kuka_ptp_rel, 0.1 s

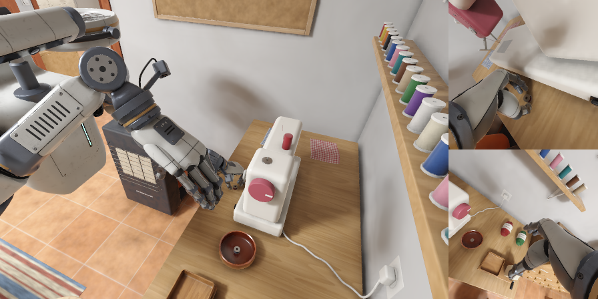R joints 109 24 -69 77 -110 99 -131, 529 -78 453, 0 0 -100, 100 0 0, 96, tips 15 -12 123, 21 106 124, 4 106 125, -13 107 122, -28 104 102. L joints 19 29 -21 87 -5 -84 72, 487 331 25, 3 4 -100, -57 -82 -5, 31, tips 14 -24 124, 24 -70 126, 6 -70 125, -10 -40 66, -22 -39 60. Torso joints 581. Camera 703 -331 774, -29 72 -63, 92 39 2

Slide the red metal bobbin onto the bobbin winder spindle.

L: PTP_REL {A1 -0.20, A2 -0.06, A3 -0.01, A4 -0.29, A5 -0.13, A6 0.42, A7 0.16}
L: GRIP(30.7)
